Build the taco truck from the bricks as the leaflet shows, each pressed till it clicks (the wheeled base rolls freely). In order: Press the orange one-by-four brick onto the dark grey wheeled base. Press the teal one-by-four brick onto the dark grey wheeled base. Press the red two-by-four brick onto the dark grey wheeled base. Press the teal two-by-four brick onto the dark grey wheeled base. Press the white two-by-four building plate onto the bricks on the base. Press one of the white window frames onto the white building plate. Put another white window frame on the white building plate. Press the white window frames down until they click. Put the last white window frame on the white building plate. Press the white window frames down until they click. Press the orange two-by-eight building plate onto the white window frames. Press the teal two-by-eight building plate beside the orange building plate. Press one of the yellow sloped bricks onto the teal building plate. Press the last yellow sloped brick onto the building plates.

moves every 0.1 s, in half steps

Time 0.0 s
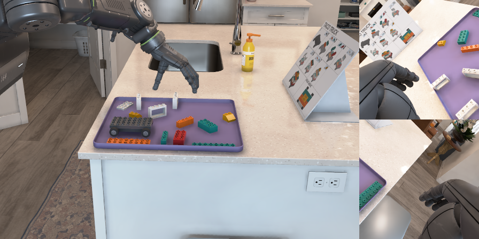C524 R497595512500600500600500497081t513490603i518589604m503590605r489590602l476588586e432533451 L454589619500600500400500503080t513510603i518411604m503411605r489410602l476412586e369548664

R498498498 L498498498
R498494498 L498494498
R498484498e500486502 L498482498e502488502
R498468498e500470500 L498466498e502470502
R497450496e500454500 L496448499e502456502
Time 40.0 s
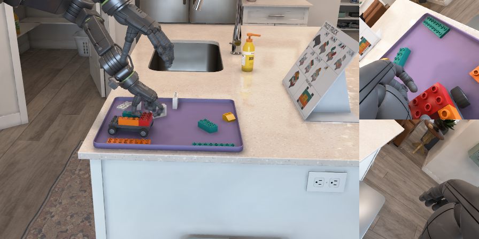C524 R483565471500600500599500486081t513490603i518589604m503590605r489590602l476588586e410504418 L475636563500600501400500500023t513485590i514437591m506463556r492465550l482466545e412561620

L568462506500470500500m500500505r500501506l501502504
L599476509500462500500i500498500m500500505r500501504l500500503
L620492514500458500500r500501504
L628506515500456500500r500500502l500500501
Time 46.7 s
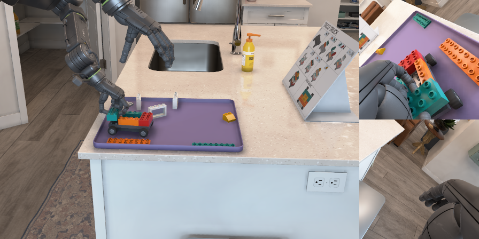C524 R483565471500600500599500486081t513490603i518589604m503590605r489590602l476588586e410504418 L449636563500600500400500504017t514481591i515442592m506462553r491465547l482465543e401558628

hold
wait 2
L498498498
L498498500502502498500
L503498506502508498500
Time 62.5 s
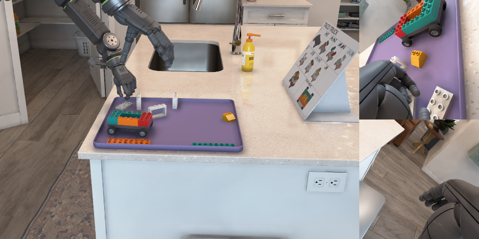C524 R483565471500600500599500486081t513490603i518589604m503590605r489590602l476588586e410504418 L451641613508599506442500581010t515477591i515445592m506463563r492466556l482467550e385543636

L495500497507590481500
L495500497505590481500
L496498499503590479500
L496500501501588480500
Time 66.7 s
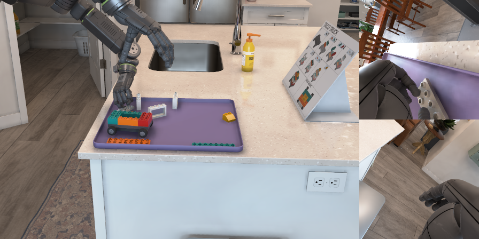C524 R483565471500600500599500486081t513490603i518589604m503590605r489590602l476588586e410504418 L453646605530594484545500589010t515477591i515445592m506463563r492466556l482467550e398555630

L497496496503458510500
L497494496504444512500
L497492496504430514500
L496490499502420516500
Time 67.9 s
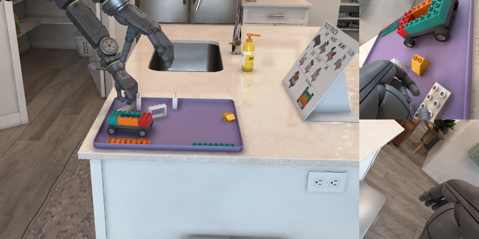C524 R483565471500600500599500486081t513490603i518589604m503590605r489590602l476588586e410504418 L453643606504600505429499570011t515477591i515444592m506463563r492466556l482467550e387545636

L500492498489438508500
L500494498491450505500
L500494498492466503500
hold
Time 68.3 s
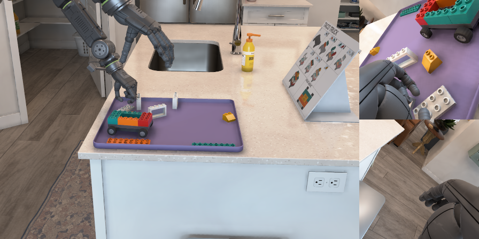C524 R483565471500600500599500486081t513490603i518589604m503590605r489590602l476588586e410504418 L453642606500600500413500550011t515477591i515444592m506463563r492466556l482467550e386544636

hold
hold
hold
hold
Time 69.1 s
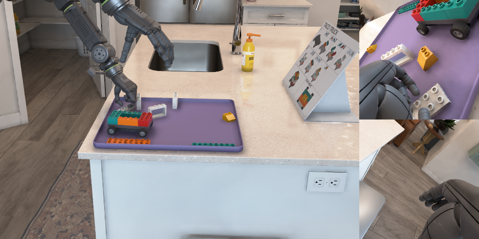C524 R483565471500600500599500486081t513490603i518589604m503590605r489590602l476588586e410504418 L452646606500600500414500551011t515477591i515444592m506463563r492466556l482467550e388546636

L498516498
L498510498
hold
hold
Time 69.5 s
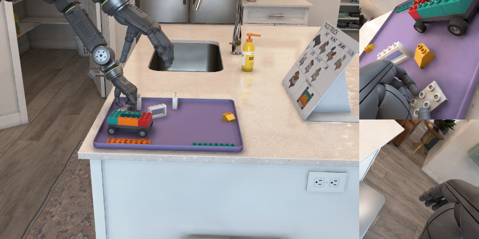C524 R483565471500600500599500486081t513490603i518589604m503590605r489590602l476588586e410504418 L453648606500600500414500551010t515477591i515444591m506463563r492466556l482467550e389547635

hold
L498502498i500502500
Li500505501
hold
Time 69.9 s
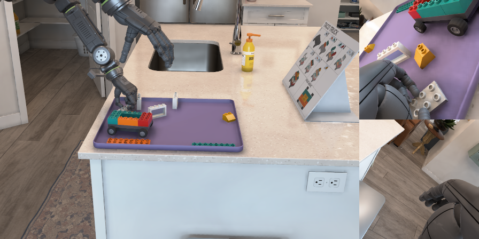C524 R483565471500600500599500486081t513490603i518589604m503590605r489590602l476588586e410504418 L453648606500600500414500551010t514477591i515446591m506463563r492466556l482467550e389547635

Li500499500
Lt500496498i500501499m500500499r500500499l500500499
Lt500494498i500502499m500500497r500500497l501500498
hold
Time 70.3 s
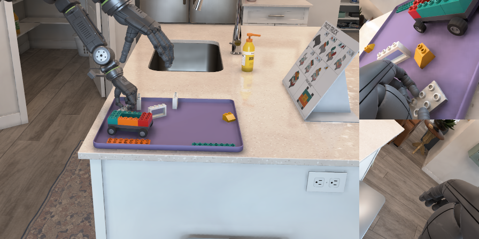C524 R483565471500600500599500486081t513490603i518589604m503590605r489590602l476588586e411504418 L453648606500600500414500551009t514476590i515446591m506463561r492466554l482467549e389547635

Lt501496499m500500497l501500498
Lm500500497r500500498l500500498
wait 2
Lm500500498r500499498l500499498
L498498498t501497499
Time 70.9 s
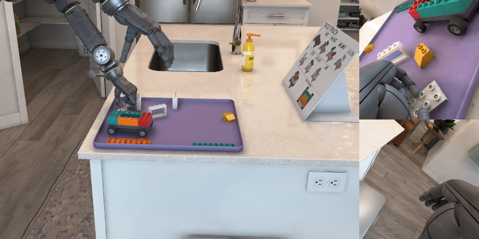C524 R483565471500600500599500486081t513490603i518589604m503590605r489590602l476588586e410504418 L453648606500600500414500551009t514476590i515446591m506463557r492466551l482467546e389547635

Li500502499
L498496498
L498494498i500501500m500500501l500500501
L498490498r500500501
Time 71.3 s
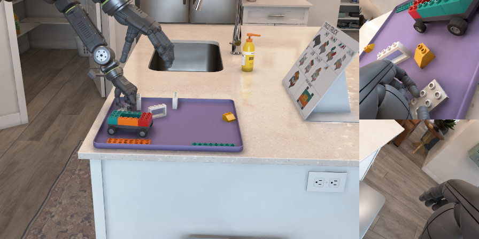C524 R483565471500600500599500486081t513490603i518589604m503590605r489590602l476588586e410504418 L453648606500600500414500551007t515475590i515447591m506463556r492465550l482466545e389547635

L498488498
L497484496500502498500
L498474488500512500500m500500501
L502462473500526500500
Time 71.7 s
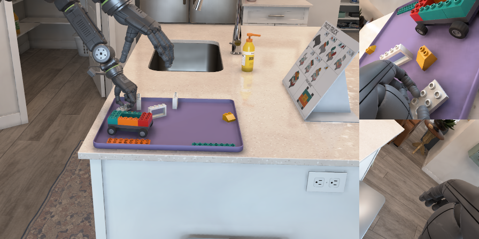C524 R483565471500600500599500486081t513490603i518589604m503590605r489590602l476588586e410504418 L453646606500600500414500551007t515474590i515447591m506463557r492465551l482466546e388546635

L506446448500542500500
L510436422498556500500
L515430397498564500500
L518430382498568500500
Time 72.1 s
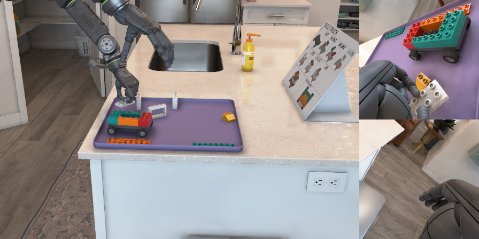C524 R483565471500600500599500486081t513490603i518589604m503590605r489590602l476588586e410504418 L454637596500600500431500572007t515474590i515447591m506463558r492465551l482466546e388545636

L519436372500570500500
L520442367500572500500
L522454363500574500500
L520466363500576500500r500500501
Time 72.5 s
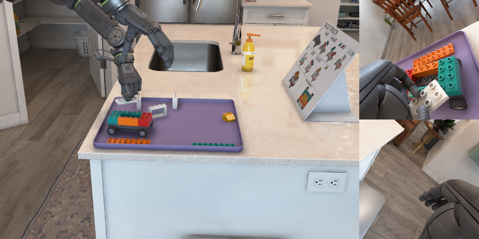C524 R483565471500600500599500486081t513490603i518589604m503590605r489590602l476588586e410504418 L458628575500600500464500593007t515474590i515447591m506463558r492465551l482466546e397549632

L517486374500572500500
L514506395500566500500
L511526424498554500500e572540442
L505538451498542500500
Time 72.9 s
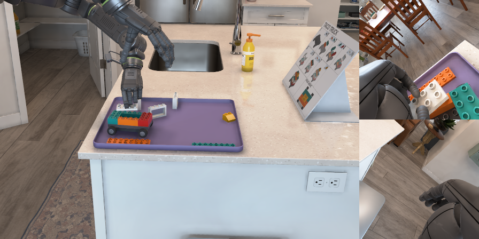C524 R483565471500600500599500486081t513490603i518589604m503590605r489590602l476588586e410504418 L461628558500600500500500600007t515474590i515447591m506463558r492465552l482466546e410556623

L500532474
hold
L497506496500504498500
hold
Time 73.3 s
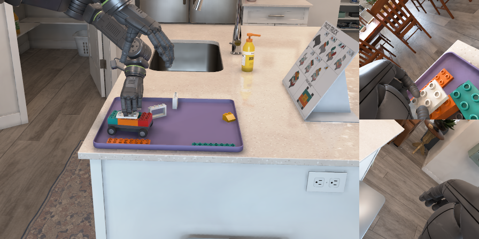C524 R483565471500600500599500486081t513490603i518589604m503590605r489590602l476588586e410504418 L461632555499600500511500599007t515474590i515447591m506463558r492465552l482466546e414559620

hold
hold
L498502500492508501500
L498504502486516502500
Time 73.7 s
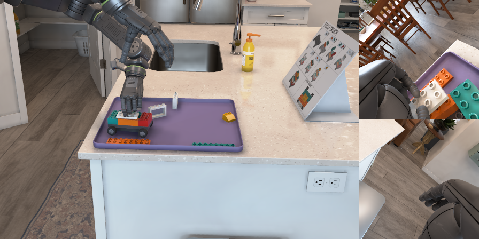C524 R483565471500600500599500486081t513490603i518589604m503590605r489590602l476588586e410504418 L461632555500600498513502599007t515474590i515447591m506463558r492465552l482466546e414559620

L496506503486516504500
L498508502
L498506500
L498506498
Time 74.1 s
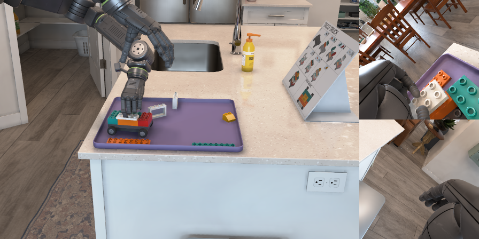C524 R483565471500600500599500486081t513490603i518589604m503590605r489590602l476588586e410504418 L461634555498600493519507598007t515474590i515447591m506463558r492465552l482466546e414561619

hold
L498504498
hold
L498504498
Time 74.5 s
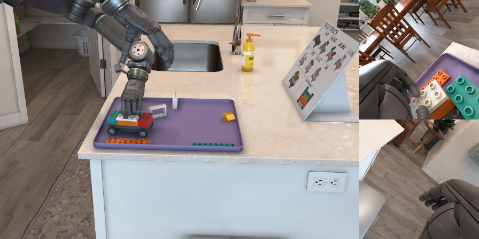C524 R483565471500600500599500486081t513490603i518589604m503590605r489590602l476588586e410504418 L461634555498600493519507598007t515474590i515447591m506463558r492465552l482466546e414561618

Li500502499
hold
hold
L496504501498500500500
L496508501496500501500
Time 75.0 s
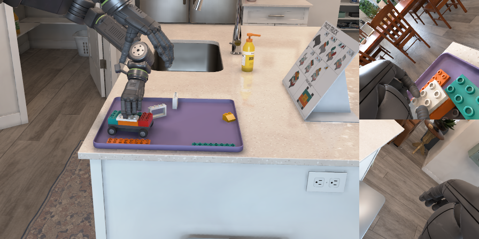C524 R483565471500600500599500486081t513490603i518589604m503590605r489590602l476588586e410504418 L461634555498600493519507598007t515474589i515447591m506463558r492465552l482466546e414562618

L498510500494500501500
L498514498494500501500
L498516498492500501500
L498516498
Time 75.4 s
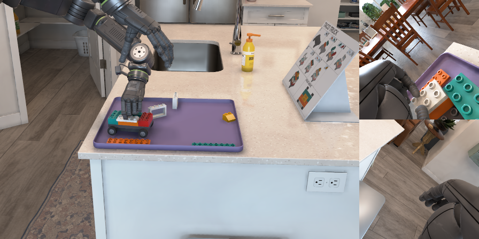C524 R482565471500600500599500486081t513490603i518589604m503590605r489590602l476588586e410504418 L461635555497599489519511598006t515474588i515447591m506463558r492465552l482466546e414563618

L496514499494500501500
hold
hold
hold
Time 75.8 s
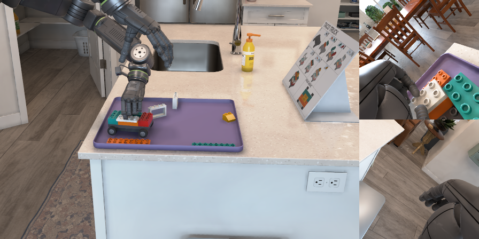C524 R482565471500600500599500486081t513490603i518589604m503590605r489590602l476588586e411504418 L461635555497599487519513597006t515474588i515446591m506463558r492465552l482466546e414563618

hold
hold
hold
L495508497506500499500l501501501
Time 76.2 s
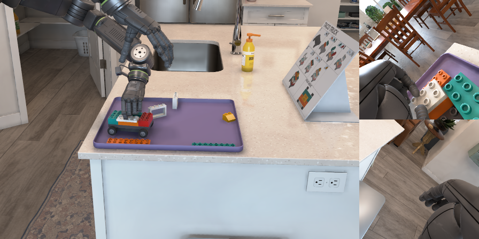C524 R482565471500600500599500486081t513490603i518589604m503590605r489590602l476588586e411504418 L461635555497599487519513597006t515474588i515446591m506463558r492465552l482466546e414563618

L495504497512500498500t500501502i500501500m500500502r500500501l500500501
L495504497512500498500t500503503i500499501m500500504r500501502l500500501
Lt500504502i500497501r500501503l500500501
Lt499504502m500500503l500500501
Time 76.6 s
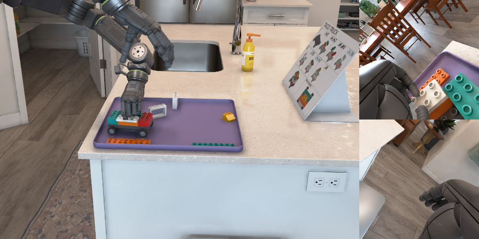C524 R483565471500600500599500486081t513490603i518589604m503590605r489590602l476588586e410504418 L461636555498600493519508598008t515475588i515445591m506463561r492466554l482466547e414562618

L498502498i499497501l500500501
L496496501t499504503r500500501l500500501
L498488502t500504503l500500501
L503486510502490500500t500504503l501501502
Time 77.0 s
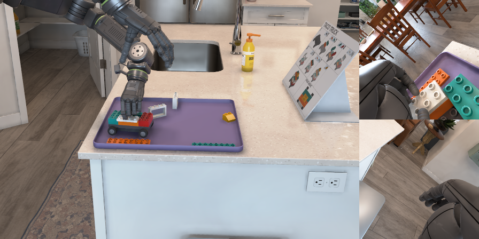C524 R483565471500600500599500486081t513490603i518589604m503590605r489590602l476588586e410504418 L461635555498600493519507598012t514478591i514443592m506463562r492467555l482466549e414562618

L509486521502478500500t500505502i500499500
L522486541504466499500t500501500
L534486564504456499500
L545484584504450499500t500498499
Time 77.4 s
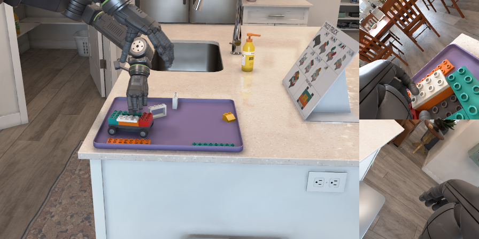C524 R483565471500600500599500486081t513490603i518589604m503590605r489590602l476588586e410504418 L465633562499600495501505600014t514480591i514442592m506463562r492467555l483467550e411560621

L553486597504446499500t500499499e477472524
L558488604506444499500e483476519
L561490606506442499500
L558496600506444499500
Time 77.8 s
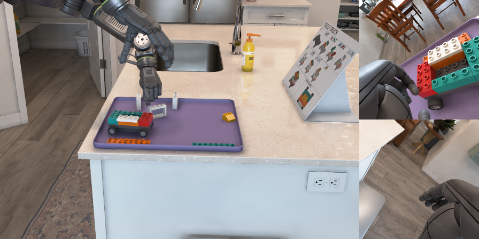C524 R483565471500600500599500486081t513490603i518589604m503590605r489590602l476588586e410504418 L475631579500600497470503596014t514479591i514442592m506463562r492467555l483467550e408556625

L550502591506446501500
L537512571504454501500
L526518551504460499500
L514516528502474500500
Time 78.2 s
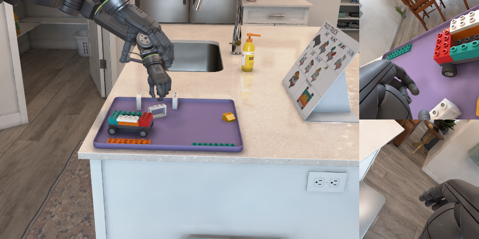C524 R483565471500600500599500486081t513490603i518589604m503590605r489590602l476588586e410504418 L481633590500600499447501585014t514479591i514442592m506463562r492467555l483467550e407556626

hold
L501504504502494500500
hold
hold
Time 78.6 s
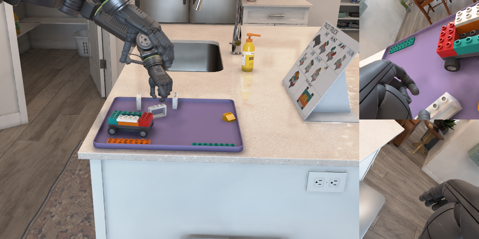C524 R483565471500600500599500486081t513490603i518589604m503590605r489590602l476588586e410504418 L482634591500600500444500583014t514479591i514442592m506463562r492467555l483467550e406556625

L498498498
L498500498
L498512500
L496528501
L496534501
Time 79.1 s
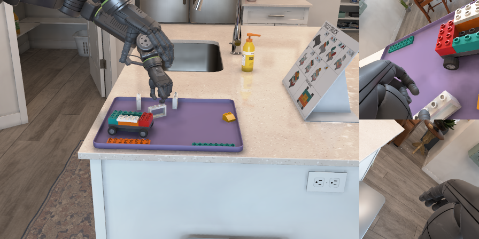C524 R483565471500600500599500486081t513490603i518589604m503590605r489590602l476588586e410504418 L482636592500600500444500583014t514479591i514442592m506463562r492467555l483467550e407557625

L498532500t500498500i500503500
L498524500t501495500i501505500
L498516498
Li500505500
